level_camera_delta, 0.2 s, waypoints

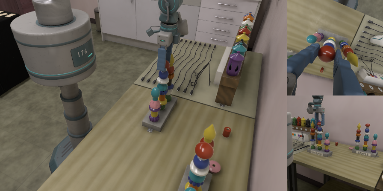R 94 461 795, -1 100 0, 40 0 91, 44. Base. Camera 731, 0 62 78, 100 0 0

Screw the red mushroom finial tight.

R512501495499551499490 B500500500
